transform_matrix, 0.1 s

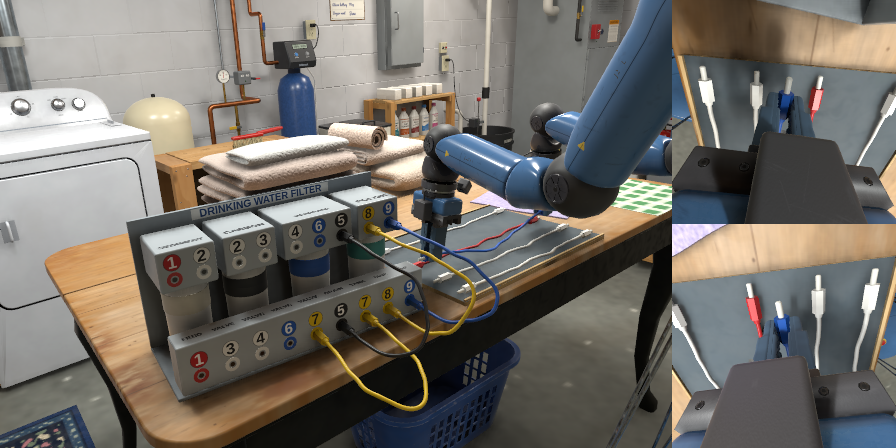R 468 -339 60, 1 -11 -99, -99 12 -2, 14. L 536 56 60, 5 10 -99, 96 -28 2, 14. Base. Camera -11 909 485, 65 -68 -33, -74 -67 -5
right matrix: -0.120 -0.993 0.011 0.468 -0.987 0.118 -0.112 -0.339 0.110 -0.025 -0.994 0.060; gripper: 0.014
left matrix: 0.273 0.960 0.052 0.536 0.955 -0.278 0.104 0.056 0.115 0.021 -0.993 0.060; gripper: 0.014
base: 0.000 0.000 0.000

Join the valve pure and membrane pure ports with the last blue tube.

right matrix: 0.021 -0.997 0.071 0.462 -0.991 -0.031 -0.133 -0.303 0.134 -0.067 -0.989 0.095; gripper: 0.000
left matrix: 0.435 0.891 0.130 0.508 0.888 -0.448 0.101 0.078 0.148 0.072 -0.986 0.097; gripper: 0.000
